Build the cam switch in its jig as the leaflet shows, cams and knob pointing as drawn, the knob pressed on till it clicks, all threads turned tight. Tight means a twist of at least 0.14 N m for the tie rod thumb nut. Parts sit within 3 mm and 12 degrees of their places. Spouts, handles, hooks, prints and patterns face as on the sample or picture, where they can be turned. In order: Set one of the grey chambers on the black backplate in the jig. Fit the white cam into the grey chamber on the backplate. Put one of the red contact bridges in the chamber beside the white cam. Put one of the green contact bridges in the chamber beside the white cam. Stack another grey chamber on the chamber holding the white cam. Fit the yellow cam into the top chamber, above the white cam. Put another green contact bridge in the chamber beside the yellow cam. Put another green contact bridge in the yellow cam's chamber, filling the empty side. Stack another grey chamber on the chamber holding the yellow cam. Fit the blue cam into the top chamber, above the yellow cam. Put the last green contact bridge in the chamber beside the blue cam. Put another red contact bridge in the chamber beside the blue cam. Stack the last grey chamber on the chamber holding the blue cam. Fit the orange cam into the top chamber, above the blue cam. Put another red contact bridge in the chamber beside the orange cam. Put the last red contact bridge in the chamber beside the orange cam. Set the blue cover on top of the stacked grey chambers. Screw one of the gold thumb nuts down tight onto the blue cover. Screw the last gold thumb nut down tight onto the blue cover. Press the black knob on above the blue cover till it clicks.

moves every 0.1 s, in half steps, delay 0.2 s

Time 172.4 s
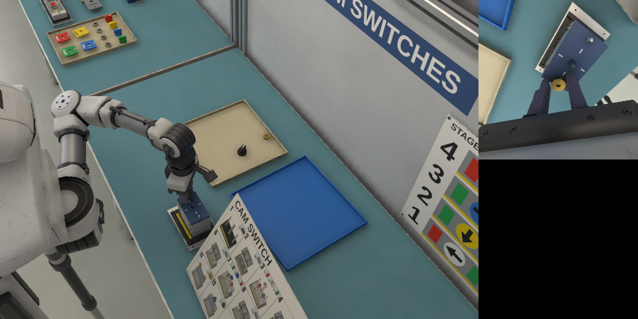C551 R461766436500600501475501403028e384726479

R500498500500388500500
R500498500498388499500e489458489
R500500500498388499500
R500500500500386500500e487454489
R500500500500386500500
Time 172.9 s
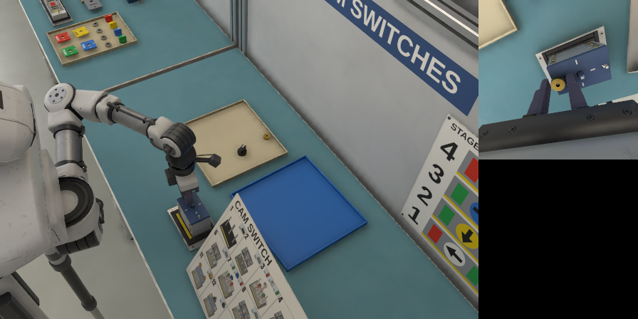C551 R461766436500600501537501407028e382718477

R500500500500386500500e490448483
R500500500500388500500
R500500500500388500500
R500500500500386500500e496484494
R500500500500386500500e497490497
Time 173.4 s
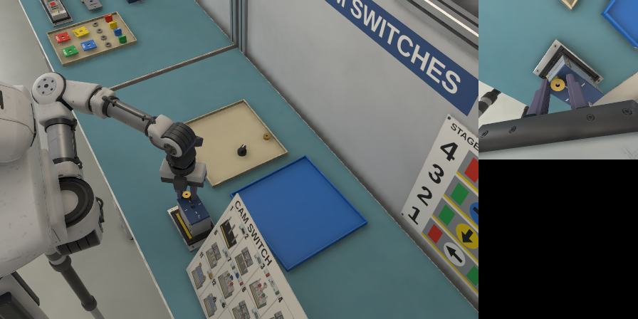C551 R461766436499600501600501494028e379705473

R501500498500388500500e501504503
R501500498500388500500e500498500
R500500500500386500500e497504501
R500500500500386500500e498498499
R500500500500386500500e499504502
